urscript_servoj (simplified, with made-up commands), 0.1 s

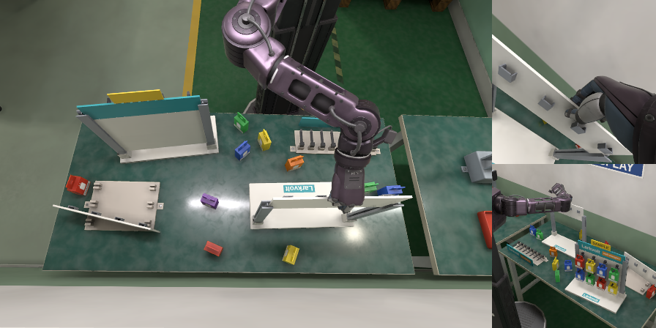R joints 74 48 -81 89 44 -65 65, 616 -244 364, 6 0 -100, 96 -27 6, 0, tips 13 33 104, 18 45 106, 7 45 105, -8 34 50, -17 32 45. Torso joints 823. Base. Camera 659 -509 920, -32 14 -94, 30 95 4
servoj([1.2968, 0.8409, -1.4189, 1.5451, 0.7705, -1.1365, 1.1286])
rq_move(255)
set_thumb([0.013, 0.033, 0.104])
set_index([0.018, 0.045, 0.106])
set_middle([0.007, 0.045, 0.105])
set_ring([-0.008, 0.034, 0.050])
set_little([-0.017, 0.032, 0.045])
set_torso([0.823])
set_base([0.000, 0.000, 0.0000])

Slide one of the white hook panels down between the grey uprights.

servoj([1.2319, 0.8184, -1.4660, 1.4939, 0.7027, -1.0447, 1.1840])
set_thumb([0.016, 0.057, 0.093])
set_index([0.017, 0.032, 0.101])
set_middle([0.005, 0.035, 0.100])
